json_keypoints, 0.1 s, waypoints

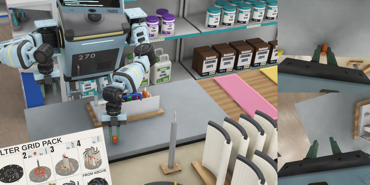R 419 -304 175, 0 0 -100, -1 100 0, 39. L 659 -61 27, 30 -7 -95, 25 97 1, 20. Base. Camera 1914 -425 1142, -78 30 -55, 34 94 2
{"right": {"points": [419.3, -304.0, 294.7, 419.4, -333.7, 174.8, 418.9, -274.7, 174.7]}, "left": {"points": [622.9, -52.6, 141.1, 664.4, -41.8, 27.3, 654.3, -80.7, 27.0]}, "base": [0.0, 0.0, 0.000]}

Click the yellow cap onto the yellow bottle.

{"right": {"points": [452.7, -296.1, 280.6, 453.8, -326.6, 160.8, 453.2, -267.5, 160.3]}, "left": {"points": [595.7, -32.6, 187.5, 635.2, -18.9, 73.7, 631.1, -53.5, 73.4]}, "base": [-0.3, 0.1, 0.000]}
